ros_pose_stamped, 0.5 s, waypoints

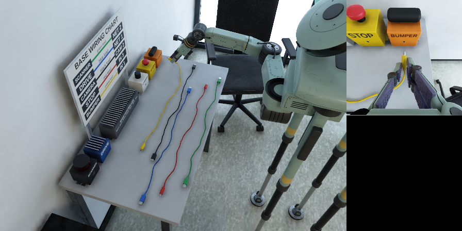R 790 -377 56, 56 0 -83, 0 -100 1, 13. Base. Camera 350 918 1093, 22 -63 -74, -95 -32 0
pose: {position: {x: 0.7900, y: -0.3775, z: 0.0558}, orientation: {x: 0.956, y: 0.003, z: 0.293, w: 0.002}}
gripper: {position: 0.0125}
base: {forward: 0.0000, left: 0.0000, turn_left: 0.000}

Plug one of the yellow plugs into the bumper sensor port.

pose: {position: {x: 0.8187, y: -0.3778, z: 0.0460}, orientation: {x: 0.990, y: 0.010, z: 0.139, w: -0.001}}
gripper: {position: 0.0003}
base: {forward: 0.0001, left: -0.0002, turn_left: 0.000}
